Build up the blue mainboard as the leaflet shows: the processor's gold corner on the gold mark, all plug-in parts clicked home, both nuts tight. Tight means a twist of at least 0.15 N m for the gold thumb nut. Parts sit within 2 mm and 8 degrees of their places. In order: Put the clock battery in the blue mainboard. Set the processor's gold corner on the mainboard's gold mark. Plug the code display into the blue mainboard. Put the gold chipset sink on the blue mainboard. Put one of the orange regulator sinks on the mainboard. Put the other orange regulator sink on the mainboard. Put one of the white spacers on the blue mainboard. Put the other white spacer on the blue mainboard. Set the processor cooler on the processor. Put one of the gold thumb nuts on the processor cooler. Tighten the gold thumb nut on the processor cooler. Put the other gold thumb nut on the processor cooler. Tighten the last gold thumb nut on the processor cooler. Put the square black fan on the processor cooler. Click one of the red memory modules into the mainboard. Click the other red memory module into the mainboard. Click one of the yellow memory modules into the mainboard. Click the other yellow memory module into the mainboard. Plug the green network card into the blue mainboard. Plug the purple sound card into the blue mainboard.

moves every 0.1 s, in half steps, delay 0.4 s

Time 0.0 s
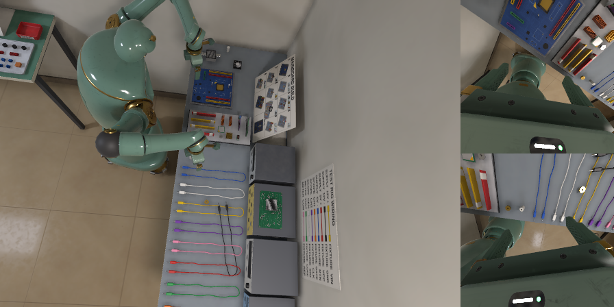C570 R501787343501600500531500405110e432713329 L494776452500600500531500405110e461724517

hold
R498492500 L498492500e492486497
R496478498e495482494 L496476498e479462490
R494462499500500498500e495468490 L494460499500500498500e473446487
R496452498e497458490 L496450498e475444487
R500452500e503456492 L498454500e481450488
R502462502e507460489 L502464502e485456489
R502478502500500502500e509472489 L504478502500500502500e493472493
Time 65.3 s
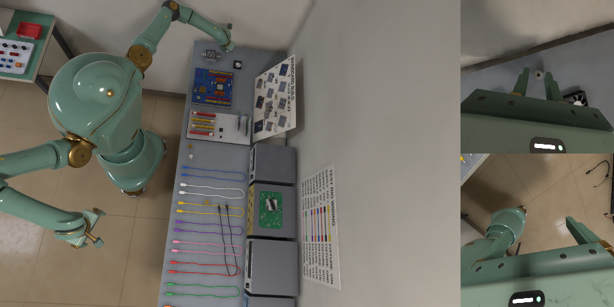C570 R410774263501600500461500408110e347701296 L542835536525589539584500446031e462758517

L500500500
hold
L500500500500500500495
hold
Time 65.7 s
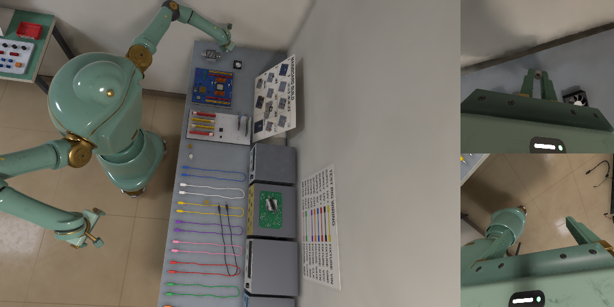C570 R410774263500600500461500408110e347701296 L542835536525589539584500446015e462758517

hold
L500488500500502500500
L500472496500504500500
L499452474500512500500
L501440448500520500500e477490508
L502450419500528500500e477496508
L504466397498536502500
L503472387500542502500
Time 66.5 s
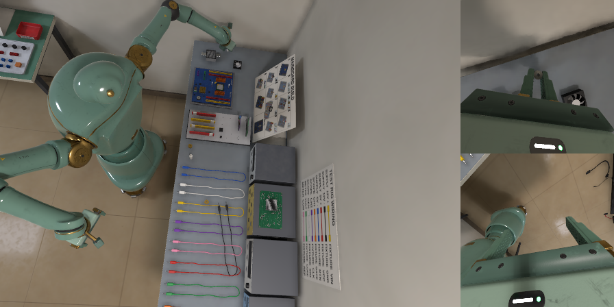C570 R410774263500600500461500408110e347701296 L542833536525589538583500444015e461757517

L502476385500544500500
L502474383498544500500
L502474383498544500500
L502474383500544500500
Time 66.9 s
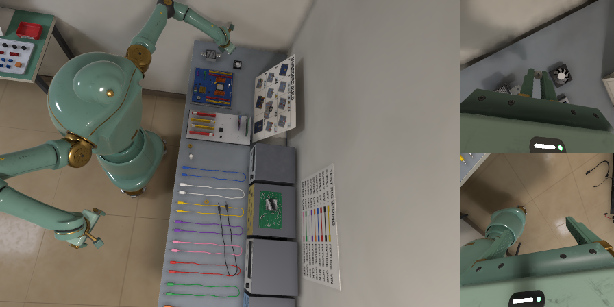C570 R410774263500600499461500408110e347701296 L543822520533589532570500429015e457755519

L502474383500542500500
L501476389498536500500
L500480400498532500500
L499500430500522500500
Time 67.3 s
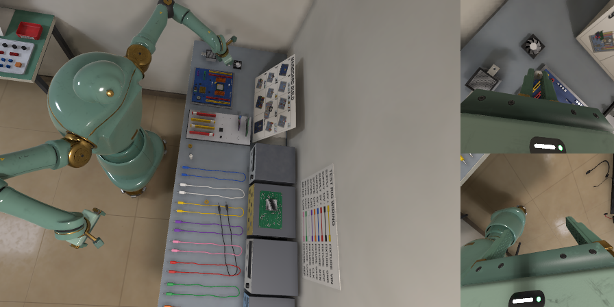C570 R410774263500600500461500408110e347701295 L543817495541589521544500410015e458755518

L500518460500512500500
L500522482
L499516494
hold
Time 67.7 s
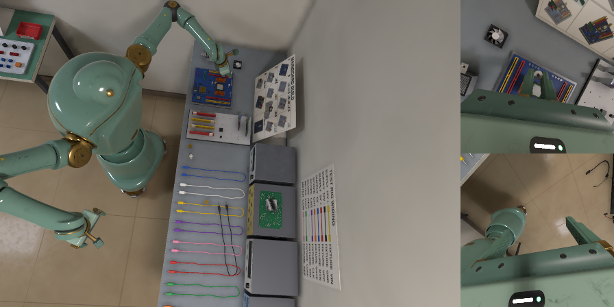C570 R410774263500600500461500408110e347701296 L543812472545589508517500402015e465757516

hold
hold
hold
hold
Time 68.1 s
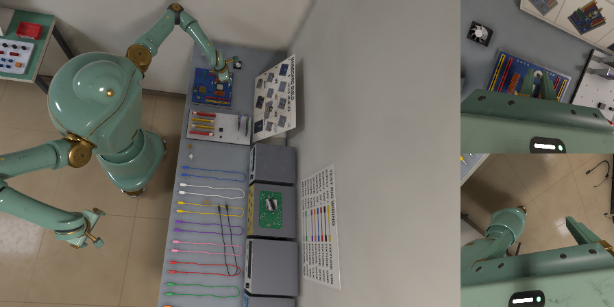C570 R410774263500600500461500408110e347701296 L544816466546589506512500401015e468759514

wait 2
L500502500
L500504500
L498506500
L498506500
L500506502
L500506500
L500506500
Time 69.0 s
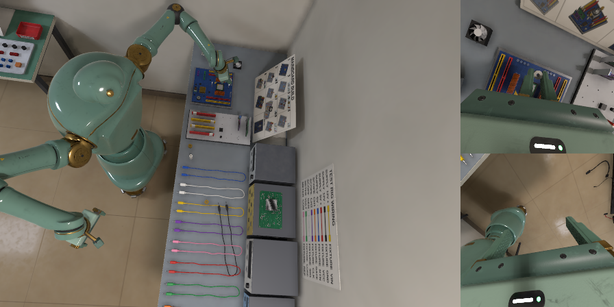C570 R410774263500600500461500408110e347701295 L544816466545589506512500401015e468759514

L498508500
L498508500
L500508500
L500510500
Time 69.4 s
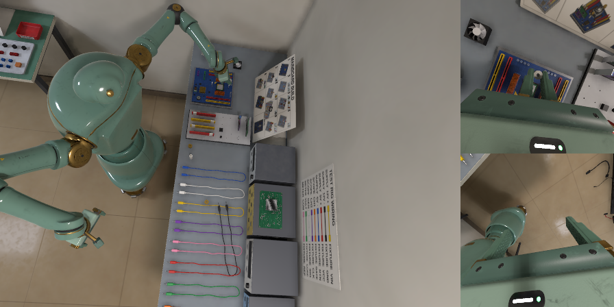C570 R410774263500600500461500408110e347701295 L544818466546589506512500401015e468759514

L500512500
L500510500
L500510500
L498510500
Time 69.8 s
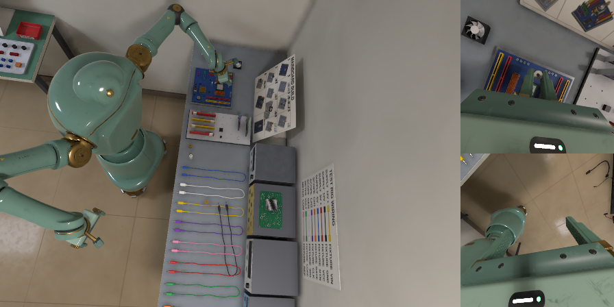C570 R410774263501600500461500408110e347701295 L544820466546589506512500401015e468759514

L498510500
L498510500
L500512500
L500512500
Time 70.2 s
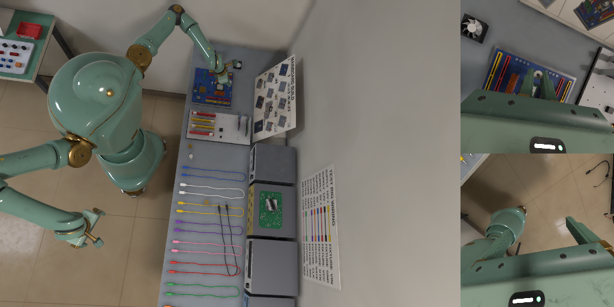C570 R410774263500600500461500408110e347701295 L544822466546589506512500401015e469760514

L500510500
L498510500
L498510502
L500510500
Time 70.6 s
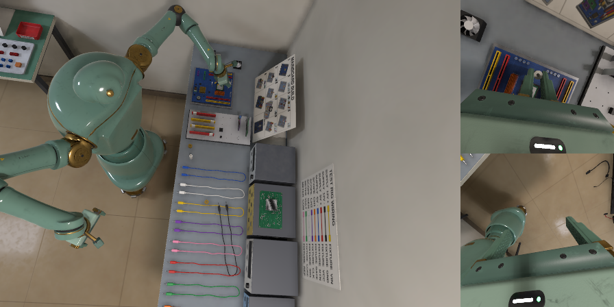C570 R410774263500600500461500408110e347701295 L544825466546589506512501401015e469760514

L500510500
L498510500
L498510500
L500508500
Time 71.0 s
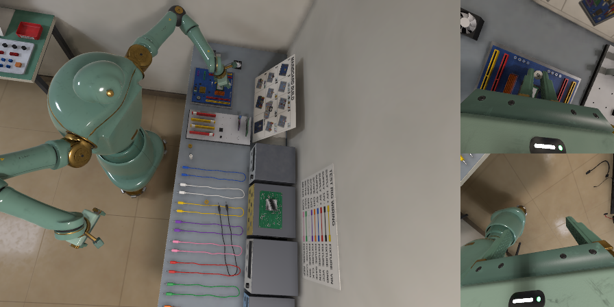C570 R410774263500600500461500408110e347701295 L544827466546589506512501401015e470761513

L500506500
hold
L498502500
hold
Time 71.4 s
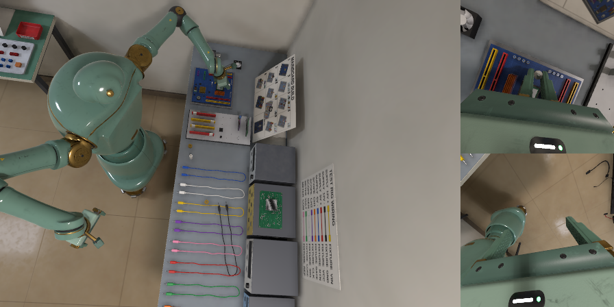C570 R410774263500600500461500408110e347701295 L544830466546589506512501401015e470761513

hold
L500500500500500500500
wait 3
L500500500500500500514
L500500500500500500509
hold
hold
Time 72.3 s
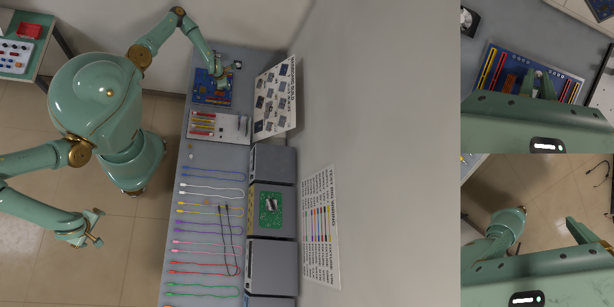C570 R410774263500600500461500408110e347701295 L544830466546589506512500401015e470761513

L500496500
L498484500
L498466500500502502500
L495440492500504504500
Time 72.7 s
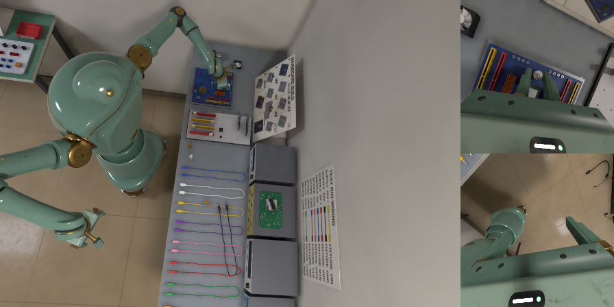C570 R410774263500600500461500408110e347701295 L544831466546589506512501401024e470761513

L490426477498508504500
L476442446499514506500
L465466415499518510500
L460486400501520512500
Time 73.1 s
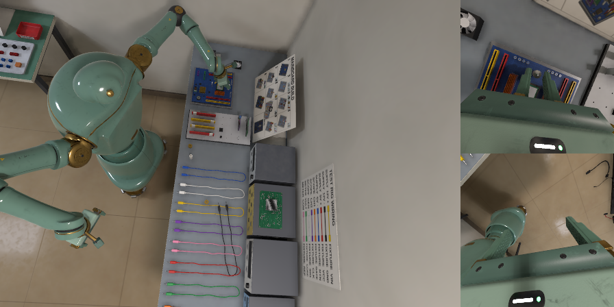C570 R410774263500600500461500408110e347701295 L543825466545589506511501401024e470760513

L455496394501524512505
L453500394501526512500
L453500396501526514500
L455500398501528514500e562516439
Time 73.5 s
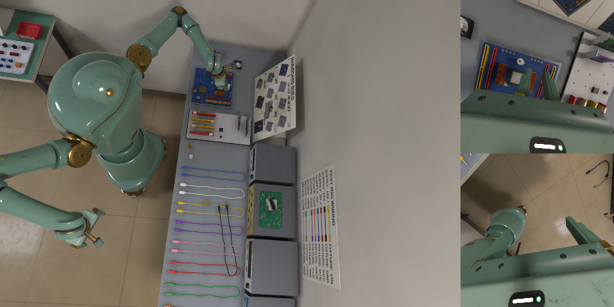C570 R410774263500600500461500408110e347701296 L538815453540591500501500400024e472760512

L455502396503528514500e564512433
L453500398503528514500e563510423
L454500400504528516500
L453500398506530516500
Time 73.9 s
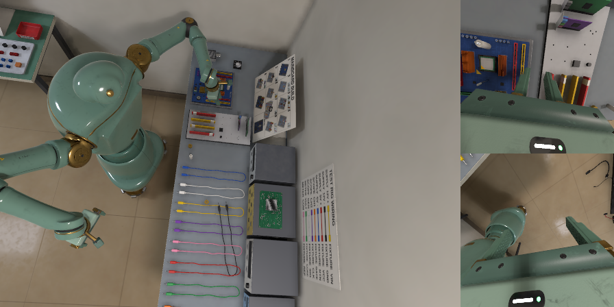C570 R410774263500600500461500408110e347701296 L528815430531595495482501402029e484765502

L456500400505530514505
L455498398505528512500
L454500400507526511500
L454500400507526511500
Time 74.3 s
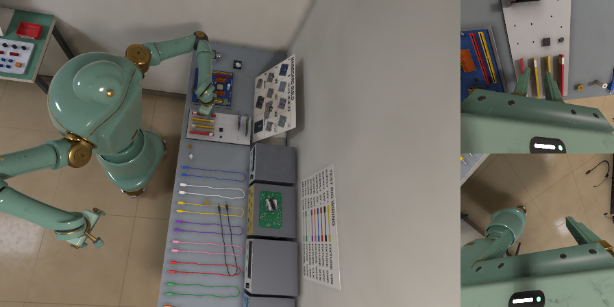C570 R410774263500600500461500408110e347701296 L518815408519598492461501408029e498768486

L456498402505526510500
L456500400505524510500e509502389
L458504404505522508503e499508392
L466524423505518506500e491520412
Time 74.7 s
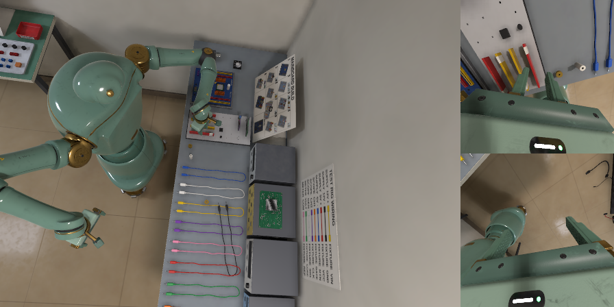C570 R410774263500600499461500408110e347701296 L508815385509599495443501418034e508768463

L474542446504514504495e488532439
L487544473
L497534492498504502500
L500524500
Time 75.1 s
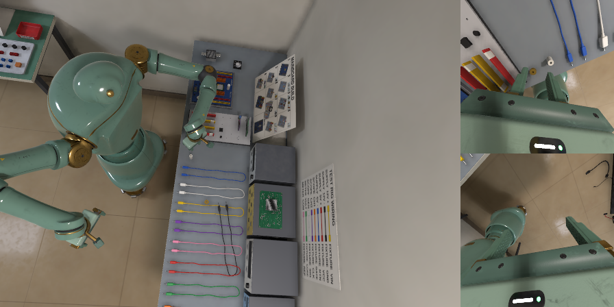C570 R410774263500600500461500408110e347701296 L499816364502600499429501429037e510767439

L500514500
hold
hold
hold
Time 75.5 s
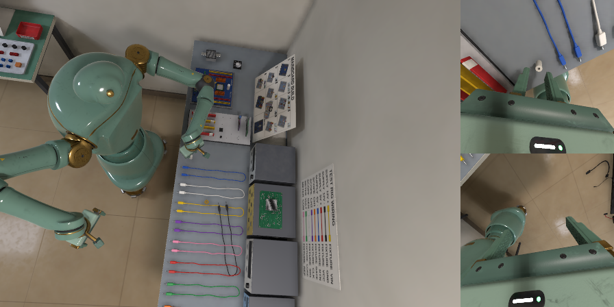C570 R410774263500600500461500408110e347701296 L497825359499600501425500434032e508773430

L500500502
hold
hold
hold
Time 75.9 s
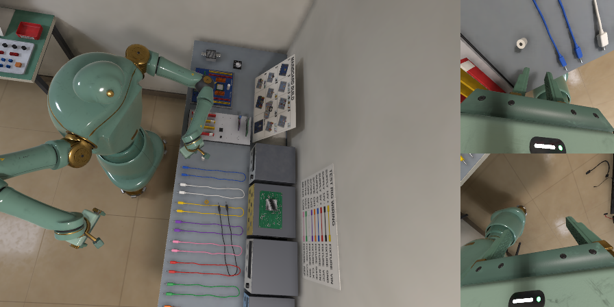C570 R410774263501600500461500408110e347701296 L497826359499600500425500434032e507775430

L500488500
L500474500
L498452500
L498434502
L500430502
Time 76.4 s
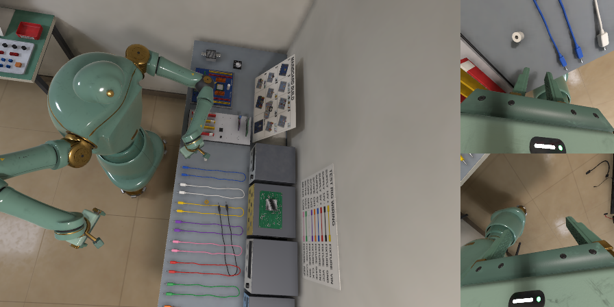C570 R410774263500600500461500408110e347701296 L497826359499600500425500434032e507775431

L500438500502500500500e502456496
L500456500e499470494
L498472500e500480498
L500486500
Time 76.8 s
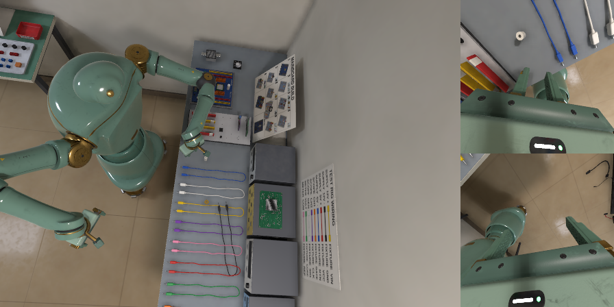C570 R410774263500600500461500408110e347701296 L497817359500600500425500434032e509768430

hold
hold
hold
hold
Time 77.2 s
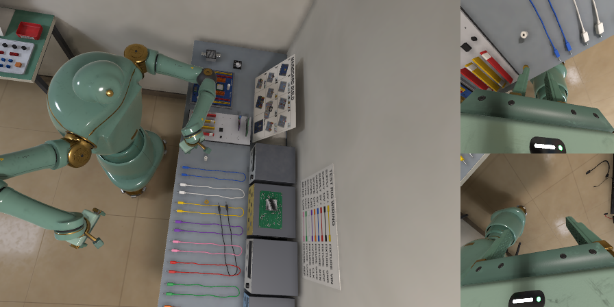C570 R410774263500600500461500408110e347701295 L497807359500600501425500434032e509760430

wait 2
L510508501500502500500
L526518499500508500500
L552534495500518500500
L570550493500526500500
L568558493498530498500
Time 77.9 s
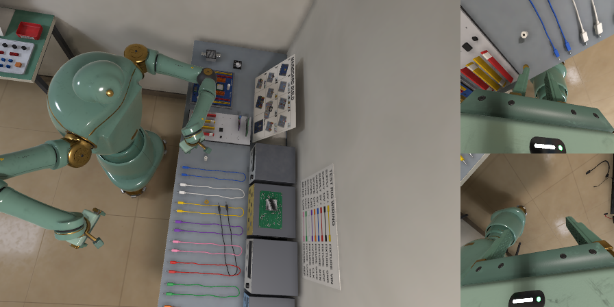C570 R410774263501600500461500408110e347701295 L497806359500600501425500434032e509760429

L556560494498526498500
L534548497500516498500e489548493
L514536499500508498500
L502524500
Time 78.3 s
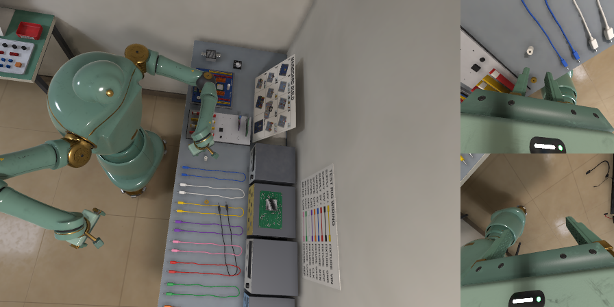C570 R410774263501600500461500408110e347701295 L509815358499600501416500445032e508767429

L500516500
hold
hold
hold
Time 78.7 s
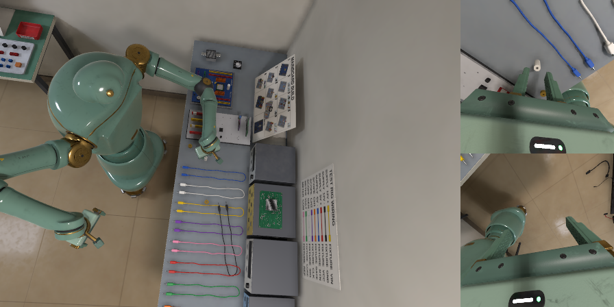C570 R410774263500600500461500408110e347701295 L515825357500600501411500455032e506777428

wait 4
L498504500
L498512502
L500522502
L500530502
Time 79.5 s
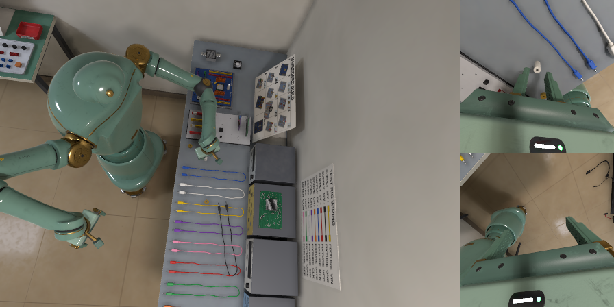C570 R410774263500600500461500408110e347701295 L515826357500600501411500454032e506779428

L498532500
L498528500
L500520500
L500512500
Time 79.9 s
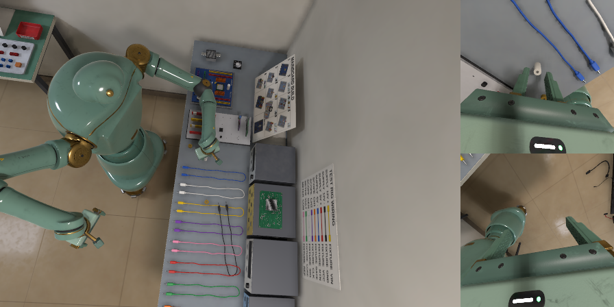C570 R410774263500600500461500408110e347701295 L515830358500600501411500454032e505780429

hold
hold
L498498500500502500479
hold
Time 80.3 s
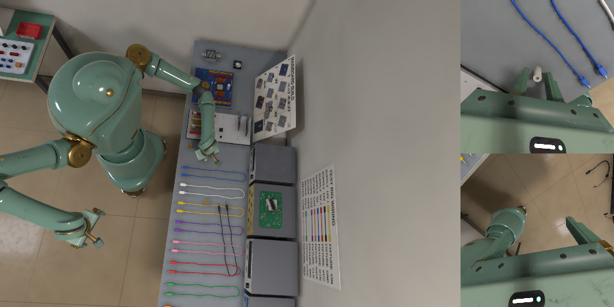C570 R410774263500600500461500408110e347701295 L515835357500600501411500454032e504784428

hold
hold
hold
L500500502498500500495
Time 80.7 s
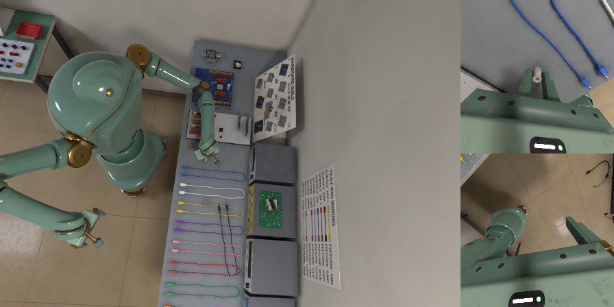C570 R410774263500600500461500408110e347701295 L515836357500600501411500455015e504784428

L500500502498500500504
hold
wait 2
L500488500
L500476504
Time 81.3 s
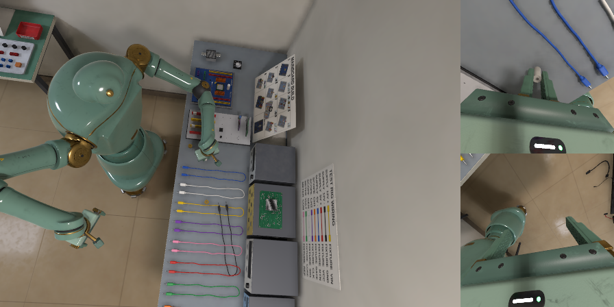C570 R410774263500600500461500408110e347701295 L515836358500600500411500455015e504785429

L500454518
L500440538502502500500
L501448568
L504468594500504502500
L505480608500504502500e505494604
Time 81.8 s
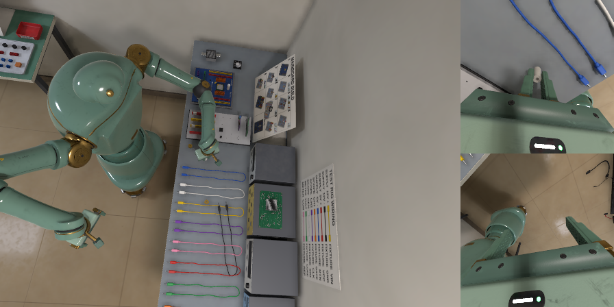C570 R410774263500600500461500408110e347701295 L515833358500600500411500455015e505783429

L503484610502504502500e494496603
L501486610502506502500
L503486610502506502500
L503486608502506502500
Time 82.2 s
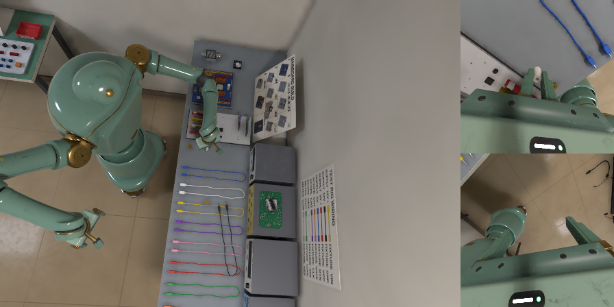C570 R410774263501600500461500408110e347701295 L516823371501600500410500457015e508777443

L503486608
L503486610500506500500
L503486610500506500500
L503486608502506502500
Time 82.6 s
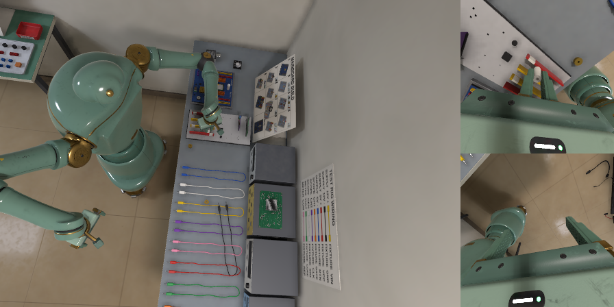C570 R410774263501600500461500408110e347701295 L517820395500600500408500460015e505775465

L505484608502506502500
L505486608
L503486608500504500500
L503486608500506500500
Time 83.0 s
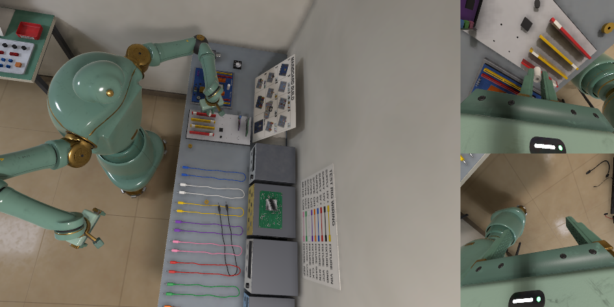C570 R410774263501600500461500408110e347701295 L518817418501600499407500464015e497771487

L503484608
L504486602502502500500
L504492594502504500500
L503508564
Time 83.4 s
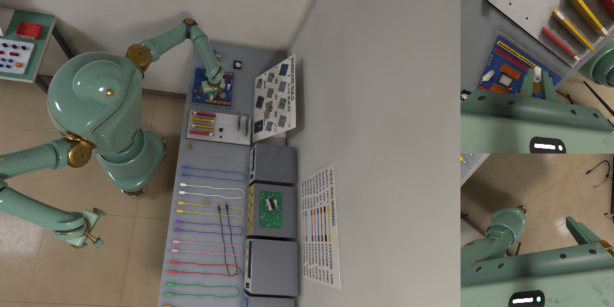C570 R410774263501600500461500408110e347701295 L519814441500600500405500467015e483765504

L502522536
L501522514500500500500
L498514504
L498506500
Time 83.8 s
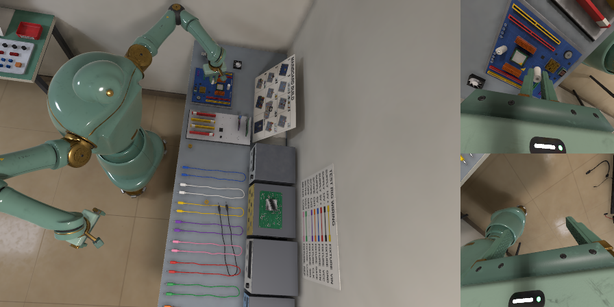C570 R410774263501600500461500408110e347701295 L519811463500600500404500471015e468757514

L500502500
hold
hold
hold
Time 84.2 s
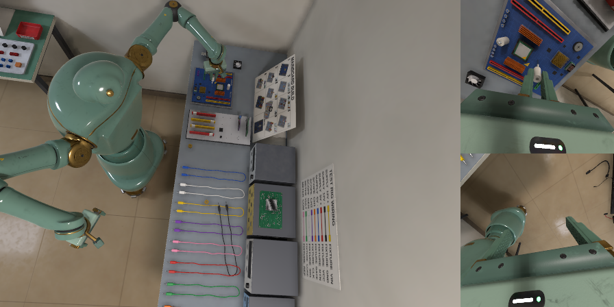C570 R410774263500600500461500408110e347701295 L520815468500600500404500471015e465756515

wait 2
L498500498
L498504498
L498506498
L500506498
L500506500
L498506500
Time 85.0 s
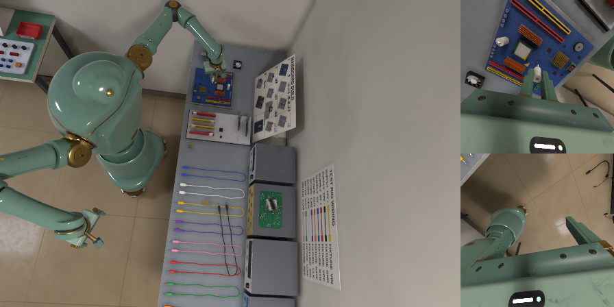C570 R410774263500600500461500408110e347701295 L520816468500600500404500471015e465756515

L498508500
L500508500
L500508500
L500508500
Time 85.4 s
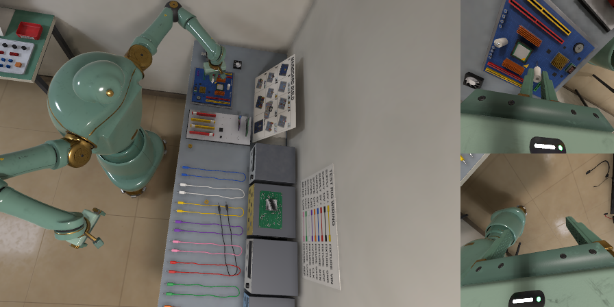C570 R410774263500600500461500408110e347701295 L520817467500600500404500471015e466756515

L498510500
L498510502
L500510502
L500510500
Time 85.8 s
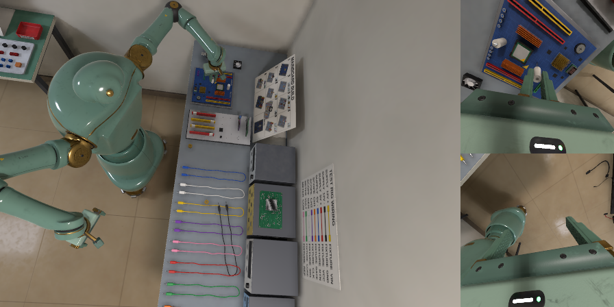C570 R410774263500600500461500408110e347701295 L520819467500600500404500471015e466757515

L500512500
L500512500
L498510500
L498510500
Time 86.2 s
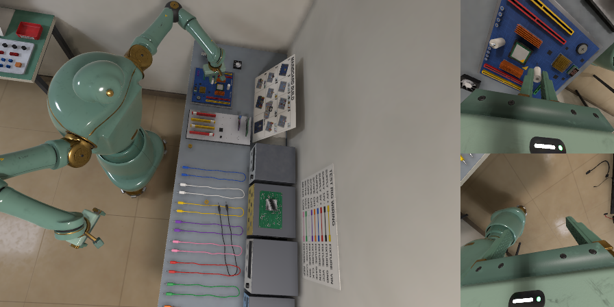C570 R410774263501600500461500408110e347701295 L519821467500600500404500471015e466757515

L500510500
L500510500
L500510500
L500510500
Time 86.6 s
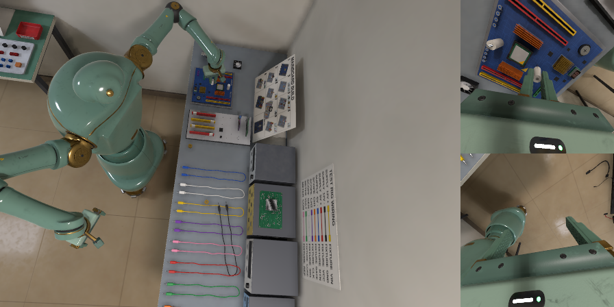C570 R410774263500600500461500408110e347701295 L519824467500600500404500471015e466757515

L500512500
L498512500
L498510500
L500508500
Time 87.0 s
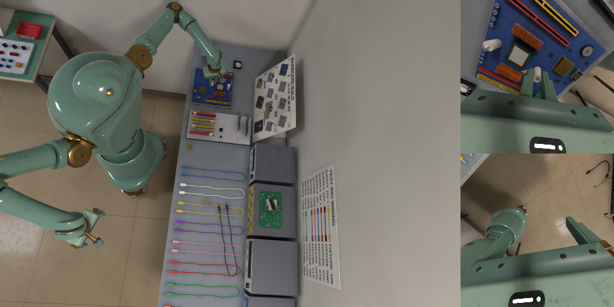C570 R410774263500600500461500408110e347701295 L520827467500600500404500471015e467758515

L500508500
L500506500
hold
L500502500
